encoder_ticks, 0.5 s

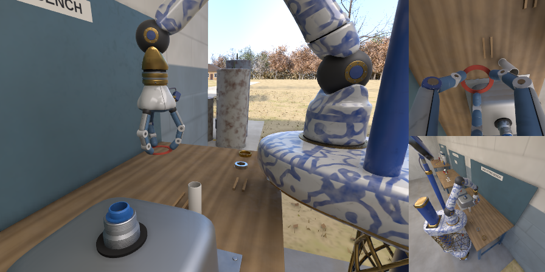R joints -42 29 8 106 -5 45 -119, 363 336 182, 0 0 -100, -99 16 0, 51, tips 0 -31 147, 30 17 147, -30 17 147. Torso joints 579. Base. Camera -91 616 349, 69 -67 -27, -70 -72 0
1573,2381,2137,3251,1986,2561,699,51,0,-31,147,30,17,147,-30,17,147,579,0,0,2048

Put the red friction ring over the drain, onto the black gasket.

1441,2404,2201,3174,1949,2625,762,36,0,-25,145,23,13,145,-22,12,144,579,0,0,2048
